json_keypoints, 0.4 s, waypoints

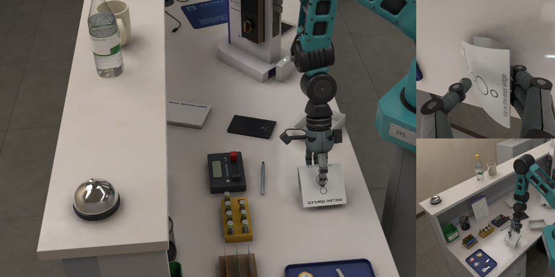R 342 -115 808, 26 26 -93, -66 -65 -37, 37, tips 0 -26 121, 19 25 123, 0 25 123, -19 26 123. Camera 1356 502 1894, -56 -54 -63, -66 75 -5
{"arm": {"points": [310.8, -145.8, 919.5, 361.1, -96.2, 818.4, 323.5, -133.1, 797.5], "thumb": [0.0, -26.0, 121.4], "index": [19.3, 24.7, 122.9], "middle": [0.0, 25.4, 123.2], "ring": [-19.3, 25.6, 123.1]}}

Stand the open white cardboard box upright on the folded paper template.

{"arm": {"points": [308.7, -146.7, 919.5, 360.1, -96.3, 818.9, 320.6, -135.1, 797.0], "thumb": [0.0, -27.7, 121.5], "index": [19.3, 26.5, 122.6], "middle": [0.0, 26.2, 123.1], "ring": [-19.3, 26.9, 122.9]}}
